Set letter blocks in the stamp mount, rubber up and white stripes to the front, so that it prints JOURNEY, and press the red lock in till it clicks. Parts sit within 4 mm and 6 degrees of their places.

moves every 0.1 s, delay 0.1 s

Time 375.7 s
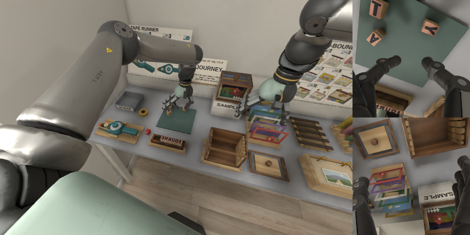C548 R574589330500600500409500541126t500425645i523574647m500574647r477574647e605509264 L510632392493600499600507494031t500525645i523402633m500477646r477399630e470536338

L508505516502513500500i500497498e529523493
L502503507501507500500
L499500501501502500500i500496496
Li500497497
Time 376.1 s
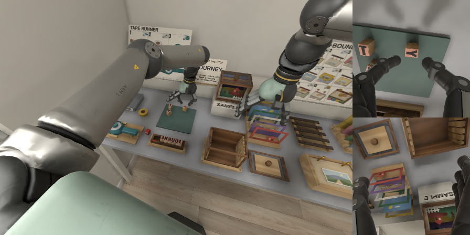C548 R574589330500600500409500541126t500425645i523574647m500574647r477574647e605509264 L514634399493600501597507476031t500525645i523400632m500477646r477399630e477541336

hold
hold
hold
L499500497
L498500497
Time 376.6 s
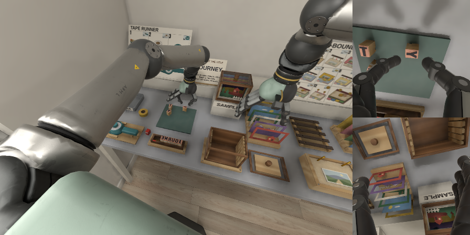C548 R574589330500600500409500541126t500425645i523574647m500574647r477574647e605509264 L514634399493600502597507476031t500526645i523398629m500477646r477399630e477541337

hold
hold
hold
L499505497
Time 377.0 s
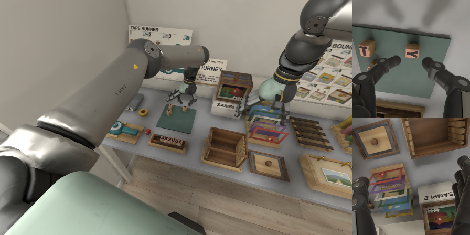C548 R574589330500600500409500541126t500425645i523574647m500574647r477574647e605509264 L514634399493600502597507476031t500526645i523398629m500477646r477399630e477541337

L499512496500499500500
L499515497
L499514498
L499510498
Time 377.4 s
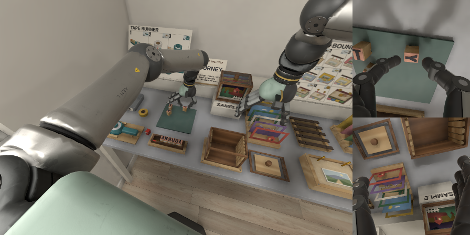C548 R574589330500600500409500541126t500425645i523574647m500574647r477574647e605509264 L514640398493600501597507477031t500526645i523398629m500477646r477399630e477545337

L499506498t500499500m500501500
L499503497t500495500m500505500
L499501497
L499500498m500505500
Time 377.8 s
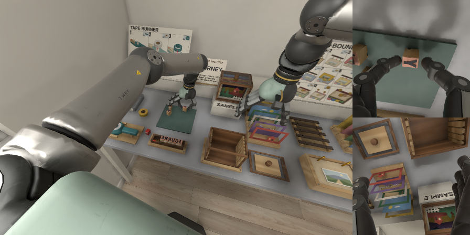C548 R574589330500600500409500541126t500425645i523574647m500574647r477574647e605509264 L514642398493600502597507477025t500523645i523398629m500480647r477399630e477546337

Lt500495500m500505500
hold
L499498498t500493498i500502502m500511496r500500499
L499492498t500486494i500505505m500522489r500503502
L499485498t500481492i500506505m500529485r500506505
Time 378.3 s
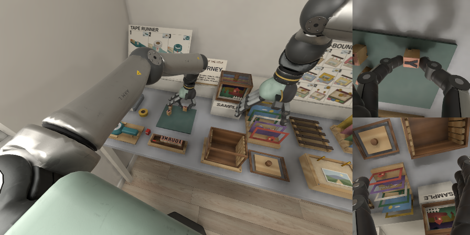C548 R574589330500600500409500541126t500425645i523574647m500574647r477574647e605509264 L514642398493600502597507477020t500520645i523398630m500483647r477400631e477545337

L498478497500498500500t500482492i500506505m500527487r500506505
L496474493500496500500i500506505m500528486r500505503
L489477484500489500500t500481492i500506505r500504503e479485505
L483483473500480500500i500507505
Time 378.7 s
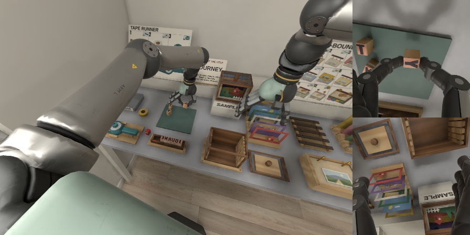C548 R574589330500600500409500541126t500425645i523574647m500574647r477574647e605509264 L513632397493600502598507482018t500519644i523405636m500484646r477409638e471538338

L475492461500471500500r500505503
L470496453500464500500r500502501e441492506
L467498448500459500500i500503502e442490501
L467498446500457500500i500503502r500502501e447491497
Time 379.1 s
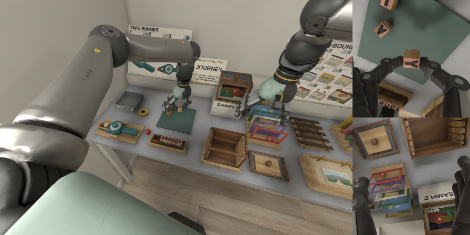C548 R574589330500600500409500541126t500425645i523574647m500574647r477574647e606509264 L502629379493600499596507528018t500519644i523411640m500484646r477413641e445533340

L467499444499456500500r500504502e448491493
L465500442499455500500e448494490
L467500446499458500500r500504502e452501489
L471500453499464500500r500504502
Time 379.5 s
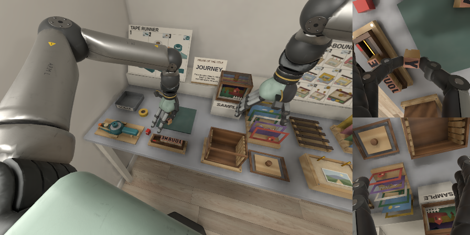C548 R574589330500600500409500541126t500425645i523574647m500574647r477574647e606509264 L487629356496600496558506581018t500519644i523414642m500484646r477416642e422531336

L479500466498474500500
L488500478498483500500i500499499r500504502
L494500489499491501500
L499499496i500500499
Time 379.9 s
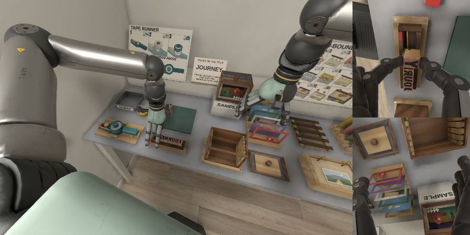C548 R574589330500600500409500541126t500425645i523574647m500574647r477574647e606509265 L479629343499600493527507596018t500519644i523414642m500484646r477420644e413533334

L500499498i500502501
Li500504502r500501500
Lt500481491i500506503
L500505499500501500500
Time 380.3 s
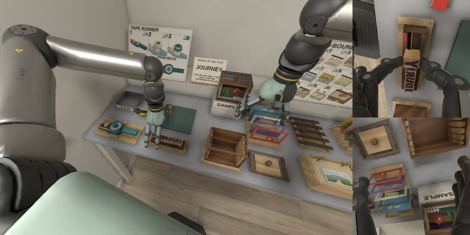C548 R574589330500600500409500541126t500425645i523574647m500574647r477574647e606509264 L479629343498600493526507596018t500519644i523417643m500484646r477422645e413533333

L499512499501502499500
L499514499i500503501r500501500
L500512498
L501509498
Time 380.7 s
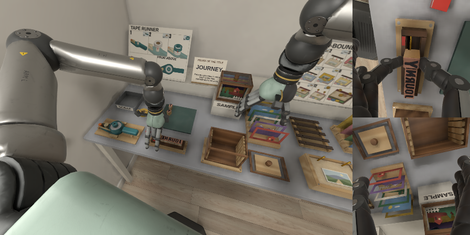C548 R574589330500600500409500541126t500425645i523574647m500574647r477574647e606509264 L479635343499600494528506596018t500519644i523422645m500483646r477423645e413536334

L501508498
L501507499
L501506499
L502505499
